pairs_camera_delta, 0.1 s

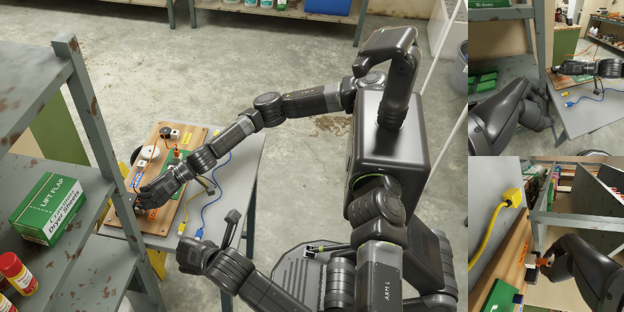R -275 135 1226, -82 27 50, -28 58 -77, 1, tips 13 37 123, 15 62 125, 6 45 63, -11 43 56, -22 42 51. L -78 216 988, 14 14 98, 98 16 -16, 23, tips 15 -20 125, 15 -74 126, 7 -43 74, -10 -40 66, -21 -39 60. Base. Camera 1910, -1 -68 -74

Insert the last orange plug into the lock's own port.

R: position x=-1 y=+7 z=+14 rotation rx=+0.8 ry=+0.2 rz=-1.2 grip=-1 thumb thumb_x=+8 thumb_y=+28 thumb_z=-13 index index_x=+6 index_y=-30 index_z=-14 middle middle_x=+0 middle_y=+0 middle_z=+0 ring ring_x=+1 ring_y=+0 ring_z=+0 little little_x=+0 little_y=+0 little_z=+0 | L: position x=-1 y=+0 z=+0 rotation rx=+0.0 ry=+0.1 rz=-0.1 thumb thumb_x=+0 thumb_y=+0 thumb_z=+0 index index_x=+0 index_y=+0 index_z=+0 middle middle_x=+0 middle_y=+0 middle_z=+0 ring ring_x=+0 ring_y=+0 ring_z=+0 little little_x=+0 little_y=+0 little_z=+0 | base forward=+0 left=+0 turn_left=+0.0
